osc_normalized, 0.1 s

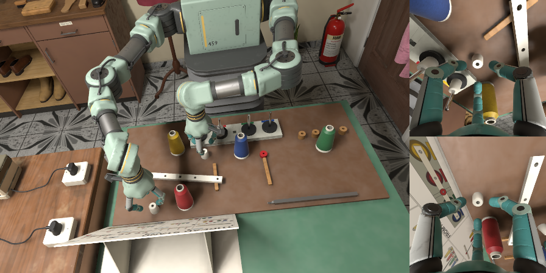R 632 -312 80, -1 0 -100, -70 72 0, 50, tips 0 -33 147, 28 16 146, -29 17 147. L 434 -127 79, 0 0 -100, 99 -13 0, 48, tips 0 32 147, 28 -16 146, -28 -16 146. Base. Camera 1073 -63 878, -64 -5 -76, 6 99 -12

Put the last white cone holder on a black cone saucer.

[0.000, 0.000, 0.000, 0.000, 0.000, 0.000, 0.30, 0.000, 0.000, 0.000, 0.000, 0.000, 0.000, 0.000, 0.000, 0.000, -0.002, 0.003, -0.068, -0.019, 0.002, -0.001, 0.38, 0.000, 0.012, 0.000, 0.015, -0.011, 0.000, -0.015, -0.011, 0.000, 0.000, 0.000, 0.000]
